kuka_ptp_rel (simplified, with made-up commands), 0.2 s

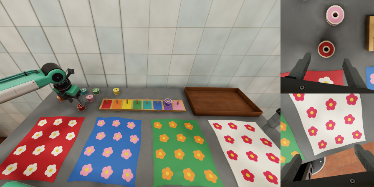R joints 139 76 -122 123 -72 98 -135, 426 -389 211, 0 0 -100, 0 -100 0, 110. L joints 83 79 -83 111 83 -81 29, 537 462 74, 20 0 -98, -6 -100 -1, 66. Torso joints 524. Base. Head 11 39. Camera 137 17 526, 76 15 -63, 20 -98 0

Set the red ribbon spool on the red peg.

R: PTP_REL {A1 0.09, A2 -0.08, A3 0.07, A4 -0.11, A5 0.14, A6 0.12, A7 -0.02}
L: PTP_REL {A1 2.05, A2 -0.69, A3 -3.50, A4 -1.14, A5 0.23, A6 1.14, A7 -0.29}
SET_torso({t1 -1.4})
